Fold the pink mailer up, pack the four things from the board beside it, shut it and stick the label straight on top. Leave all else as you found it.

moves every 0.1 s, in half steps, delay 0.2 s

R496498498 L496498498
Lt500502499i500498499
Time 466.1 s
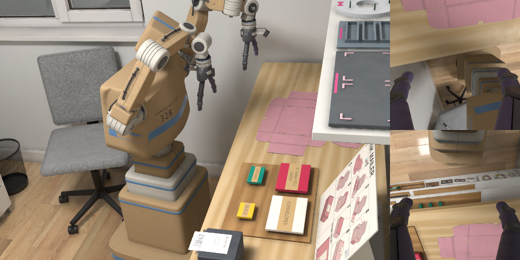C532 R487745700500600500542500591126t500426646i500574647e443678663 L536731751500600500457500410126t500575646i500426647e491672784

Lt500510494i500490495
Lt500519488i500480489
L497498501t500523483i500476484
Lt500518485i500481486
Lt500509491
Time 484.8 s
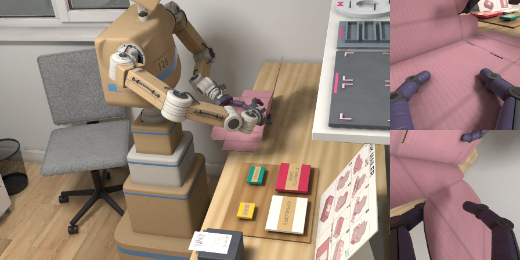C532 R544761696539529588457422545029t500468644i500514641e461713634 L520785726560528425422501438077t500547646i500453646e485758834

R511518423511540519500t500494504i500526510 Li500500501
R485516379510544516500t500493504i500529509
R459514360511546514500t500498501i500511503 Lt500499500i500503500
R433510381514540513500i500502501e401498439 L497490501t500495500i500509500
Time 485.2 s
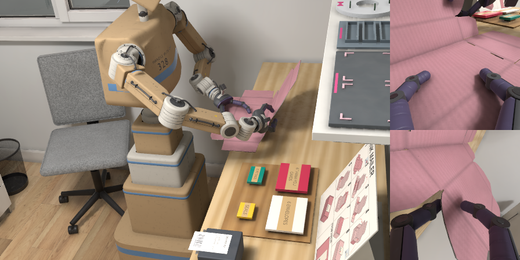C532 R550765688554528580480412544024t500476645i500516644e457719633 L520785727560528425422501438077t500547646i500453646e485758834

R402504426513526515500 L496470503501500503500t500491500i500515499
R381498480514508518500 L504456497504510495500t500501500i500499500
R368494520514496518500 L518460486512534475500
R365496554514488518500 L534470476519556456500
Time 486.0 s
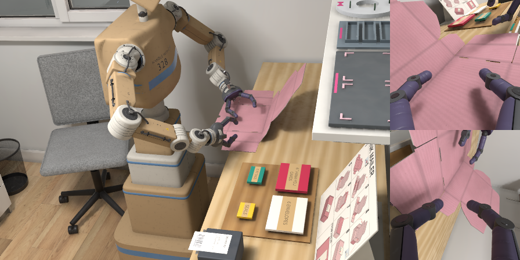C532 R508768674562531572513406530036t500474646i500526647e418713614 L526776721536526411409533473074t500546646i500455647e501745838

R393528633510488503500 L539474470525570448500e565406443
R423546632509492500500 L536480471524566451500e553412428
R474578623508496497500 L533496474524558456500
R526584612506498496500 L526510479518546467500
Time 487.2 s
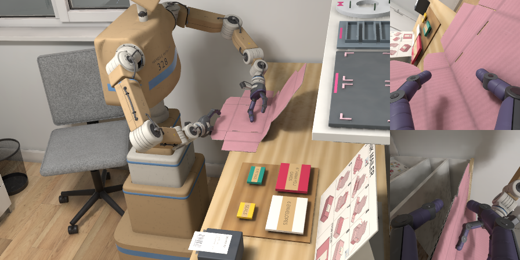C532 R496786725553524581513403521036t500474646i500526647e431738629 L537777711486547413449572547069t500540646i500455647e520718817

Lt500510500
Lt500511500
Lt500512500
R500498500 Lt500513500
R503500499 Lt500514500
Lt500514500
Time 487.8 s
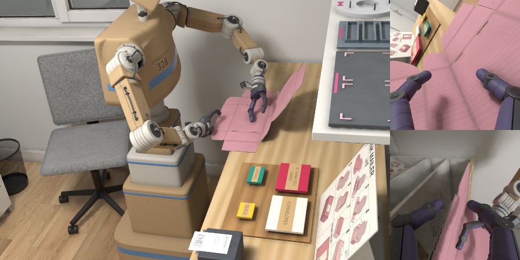C532 R496786724553525581513403521036t500474646i500526647e431738629 L537777711485547413449572548070t500541646i500455647e520717816

Lt500515500
Lt500515500
R497496501 Lt500516500
R503486504500502500500
R508472506500504500500 L496510503t500517499
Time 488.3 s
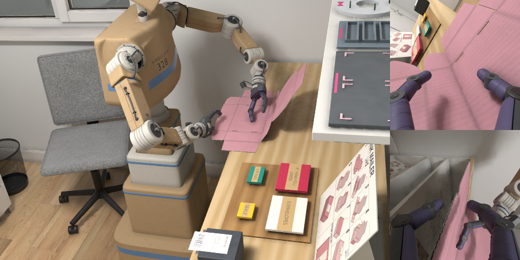C532 R496786724553525581513403521036t500474646i500526647e431738629 L537776711485547413450572547071t500543646i500455647e520717816

R508456506499504497500
R505446504494500495500 Lt500517499
R511444501486496489500 Lt500518499
R521442499477492482500t500502500
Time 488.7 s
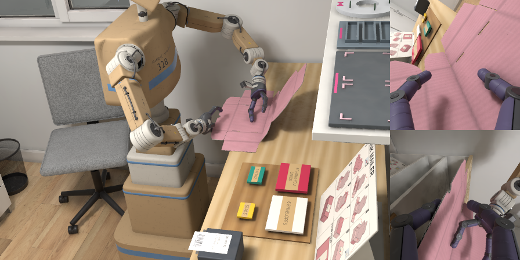C532 R498781725555524580513403521036t500474646i500526647e432737628 L537776711485547413450572547072t500544646i500455647e520717816

R532448498472490480500t500504500 Lt500518499
R541456493470490479500t500505499 Lt500519499
R548470492472488480500t500506499e545460499
R549482490474488481500t500506499e545466504 Lt500519498
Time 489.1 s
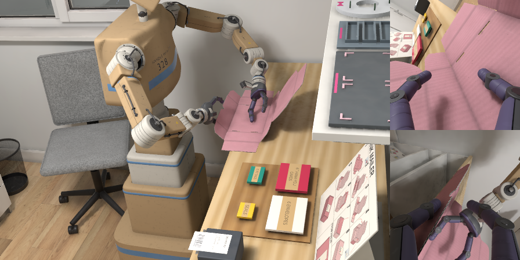C532 R501771725554530578502406535040t500470647i500526647e435730625 L537776711485547413450572547072t500544646i500455647e520717816

R550496489481492484500t500505499e539478508
R544506488487496489500e529490509
R537512489e522496510
R529512492t500498501e515502510
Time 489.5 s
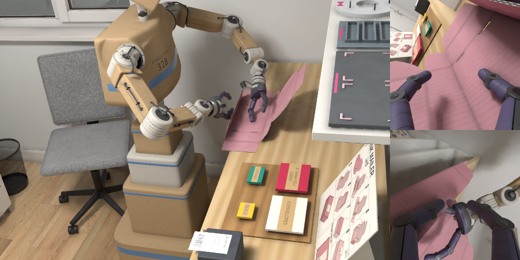C532 R511768723553536577487414550033t500477646i500526647e443724625 L537776710485547413450572547073t500544646i500455647e520717816

R496500503t500497501e501504503 Lt500518499
R465484512502500501500t500497501
R441486516513504511500t500497500
R434498517524510518500t500496500 L496510505
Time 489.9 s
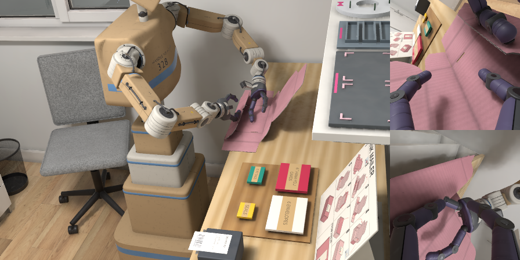C532 R516770721553537576485416552032t500477646i500526647e446724626 L537776710485547413450572547073t500545645i500455647e520717816

R436518500530512521500 L496492505
R444532477528510520500 L495470506502498501500t500517499
R456530450512500512500 L491474522509488522500
R468520429493486505500t500501500 L487496545518476551500t500505499
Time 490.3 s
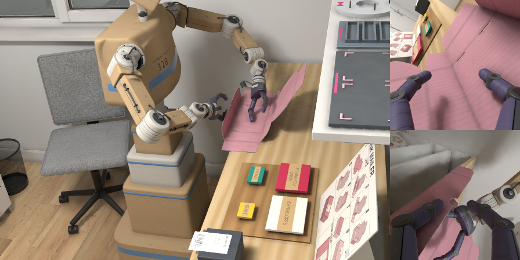C532 R504770723554533578497409541036t500474646i500526647e437727624 L538775710486547413450572547076t500548646i500455647e520717817

R477512418481478502500 L486516557525468568500t500490501
R479508414478476500500 L484522561527466573500t500486502e496506531
R479508414476474499500 L484522561527466573500t500488501e495506529
R478508416476474499500 L485522559526466570500t500494500e497504525
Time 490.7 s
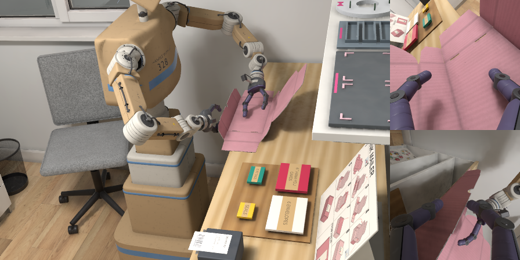C532 R497775710547536581500409541036t500474646i500526647e428722618 L535774718483552416425548545087t500559645i500455647e521716823

R486506442484482501500 L489528541519476549500e495512511
R493500477 L493534519507490521500t500499500
R499498497 L497534505
L499524502
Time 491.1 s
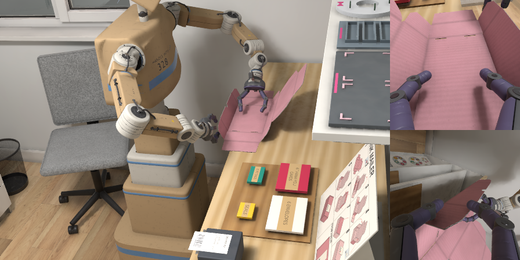C532 R493777694535548581493415553035t500474646i500526647e424713615 L533780729477556420404502529075t500547646i500455647e519717829

L499512502
hold
Li500498500
hold
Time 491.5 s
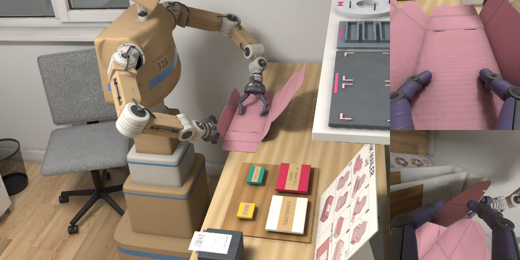C532 R493777693534548581493416553035t500474646i500526647e425713615 L532784729477555420404500528074t500546646i500456646e519720828

hold
Li500497501
hold
R498498504498500499500
hold
Li500496501
Lt500499501
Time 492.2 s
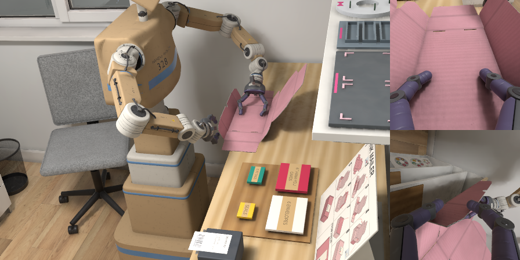C532 R493777693534548581492416554035t500474646i500526647e425713615 L532784729476555420404500528074t500546646i500456646e519720828

hold
R503494499503502504500 Li500495501
R507486495505506513500
R522476491506506519500
R547470490506498512500
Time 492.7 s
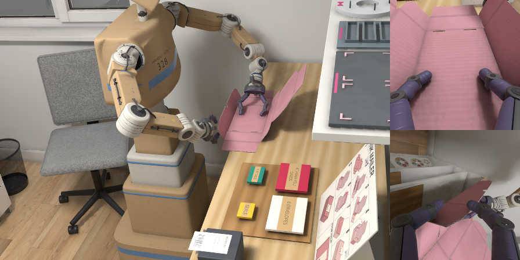C532 R493777693534548581495415553035t500474646i500526647e425713615 L532784729476555420404500528074t500546647i500456647e519720828

R569468500503492504500 Li500495500
R575474525500488500500e584494525 Lt500500499
R569482551498486499500 Li500494500
R553494570498486499500
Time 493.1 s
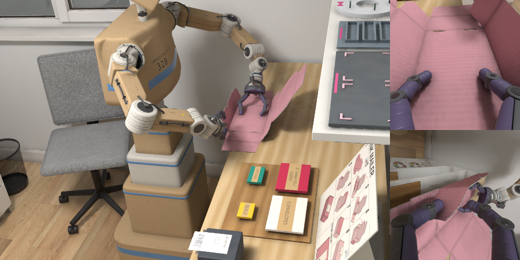C532 R504771692529548583500414550036t500474646i500526647e432711616 L532784729476555420404500528074t500546647i500456647e519720828

R533504583500490500500
R505514582500494500500
R483520576 Li500493501
R470518552
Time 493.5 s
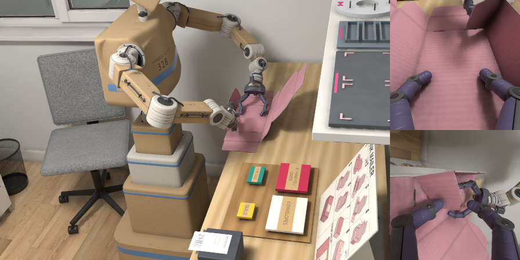C532 R513771707521548585496414550035t500474646i500526647e449713624 L532784729477555420404500528074t500546646i500456646e519720828

R471506506500504500500 Lt500499501
R480482426500506500500 Li500493501
R488468368500508500500e434458453
R492478356501510503500e441460460 Li500492500
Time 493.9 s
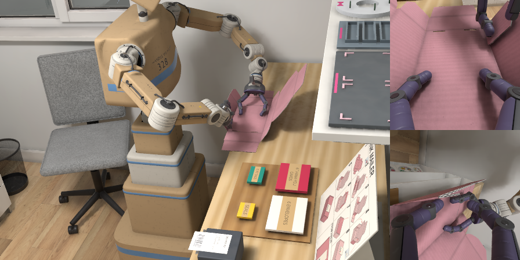C532 R508774713521549585496414551035t500474646i500526647e450717626 L532784729477555420404501528074t500546646i500455647e519720828

R510496378505516509500
R553508408509528518500
R595512428513540524500
R613514441514546527500 Lt500501500
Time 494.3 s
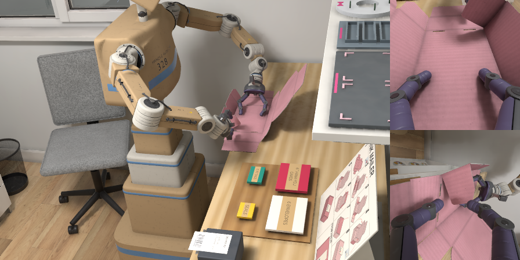C532 R509771686528548583504413549035t500474646i500526647e438710618 L532784729476555420404500528074t500545646i500455647e519720828

R613514441512548526500
R616514440512550526500
R600512464511542523500
R569508518506524514500 Li500491500
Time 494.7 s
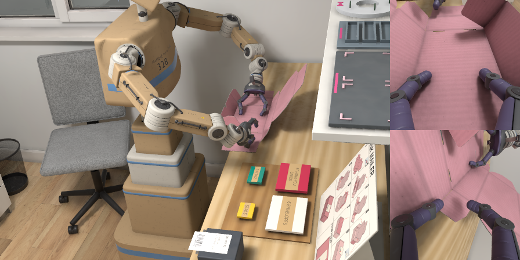C532 R533775673544547576534413534035t500474646i500526647e446715623 L532784729476555420404500528074t500546646i500455647e519720828

R529494559
R482474560498496499500
R453460551498488499500e473480474
R452462561500484500500e484482483
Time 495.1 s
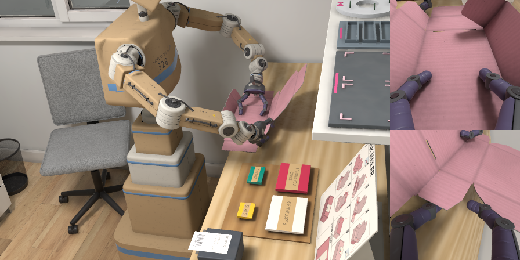C532 R544775677550549572546415525035t500474646i500526647e455718630 L532784729476555420404500529074t500546646i500455647e519720828

R470474581500482500500e512488503 Lt500501499i500491500
R492490590500482500500
R512504590500484500500 Li500491500
R535516575 Lt500501500
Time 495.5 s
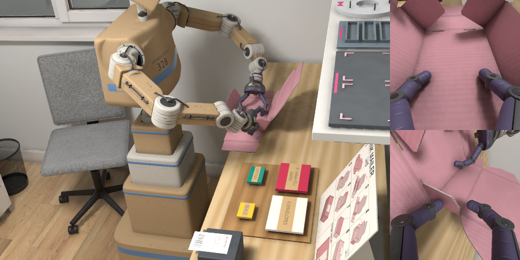C532 R536769690542549576543415531035t500474646i500526647e452715627 L532784729476555420404500529074t500546646i500455646e519720828

R546524556
R545524531 Lt500501501
R522508504t500499501
R479468474
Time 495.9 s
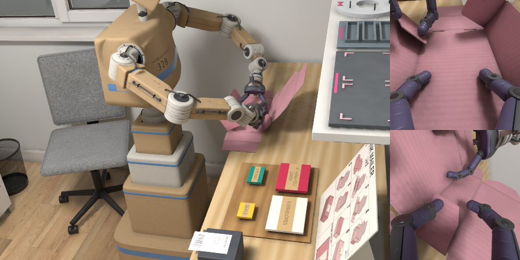C532 R543773705538549579541415533035t500474646i500526647e462717637 L532784729477555420404501528074t500546645i500455646e519720828

R448430457501506503500t500499500 Li500491500
R441404460498516513500
R457410475498520517500e454452449
R478446490499512511500t500501500e478468476 Li500491500
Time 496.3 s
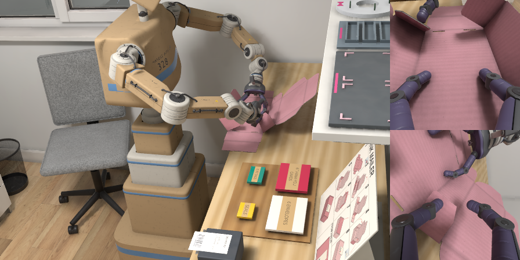C532 R541768700539549578542415532036t500473647i500526647e459715633 L532784729476555420404500529075t500546646i500455646e519720828

R492480498500504504500
Lt500502500
hold
hold
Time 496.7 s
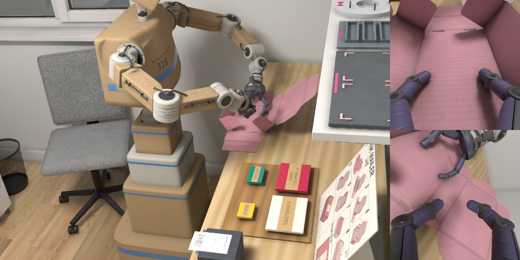C532 R535756697542553573552419529035t500474646i500526647e453709626 L532784729476555420404500529075t500545646i500454646e519720828

hold
hold
R498496499
Lt500502500
hold
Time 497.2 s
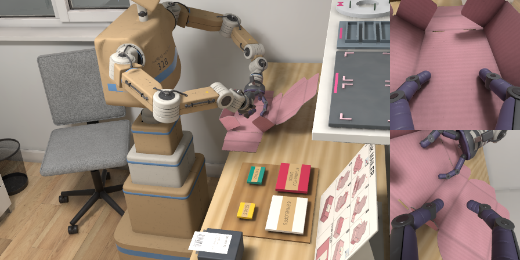C532 R535756697542553574552419529035t500474646i500526647e453708626 L532784729476555420404500529075t500546646i500454646e519720828

hold
R500494542492504498500t500491500i500508500 L499482502t500513500i500481499
R498490581482506496500t500480500i500519500 L499452506t500528499i500466496
R499490602478508494500 L504422529498500499500t500534496i500462492
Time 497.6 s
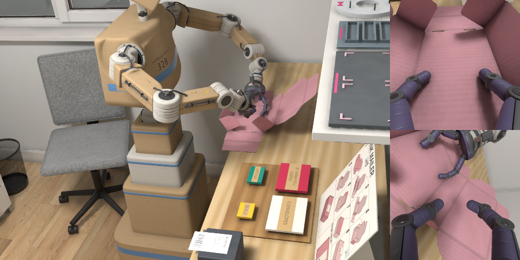C532 R535756697542553573552419529036t500474646i500526647e453708626 L532784729476555420404500529076t500546646i500454647e519720828

R499498599480508495500 L507418559497500501500t500532489i500470488
R501518594484506497500e557504557 L514424578495498502500t500529481i500473484
R505538587487506496500e551514560 L519436585492498503500t500519485i500483488e487464574
R506552574491504496500t500499500 L522462593491500505500t500511490
